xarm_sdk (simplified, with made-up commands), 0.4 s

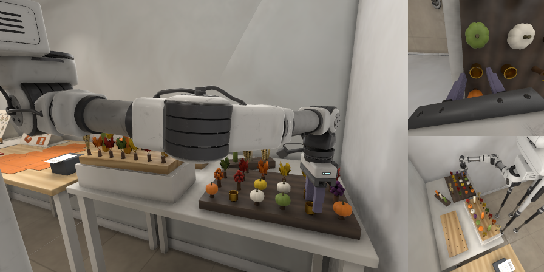R 677 -439 69, 0 1 -100, 85 52 0, 46. Base. Camera 117 -538 382, 74 63 -23, 64 -77 -5
arm.set_servo_cartesian([677.0, -439.0, 69.5, 179.8, -0.5, 121.5])
arm.set_gripper_position(353)
base.move(0.0, 0.0, 0.0)

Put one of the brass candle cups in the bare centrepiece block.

arm.set_servo_cartesian([676.6, -438.4, 44.3, 179.8, -0.4, 121.6])
base.move(-0.1, -0.2, 0.0)
